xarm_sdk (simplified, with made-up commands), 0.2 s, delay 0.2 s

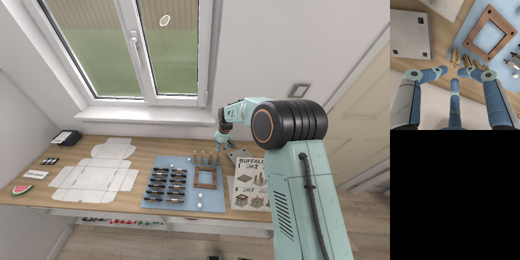R 559 94 169, 0 0 -100, 0 100 0, 20, tips 0 -25 144, 13 7 141, -13 7 141. Base. Camera 54 215 790, 73 5 -69, 6 -100 0
arm.set_servo_cartesian([558.6, 94.0, 169.5, 180.0, 0.2, -179.9])
arm.set_gripper_position(120)
arm.move_thumb(0.0, -24.6, 143.7)
arm.move_index(12.9, 7.1, 141.4)
arm.move_middle(-12.9, 7.1, 141.4)
base.move(0.0, 0.0, 0.0)

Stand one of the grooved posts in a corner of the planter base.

arm.set_servo_cartesian([557.5, 93.0, 164.6, 180.0, 0.2, -179.4])
arm.set_gripper_position(248)
arm.move_thumb(0.0, -28.6, 146.7)
arm.move_index(24.9, 14.1, 146.4)
arm.move_middle(-24.9, 14.1, 146.4)
base.move(-0.2, 0.2, 0.0)
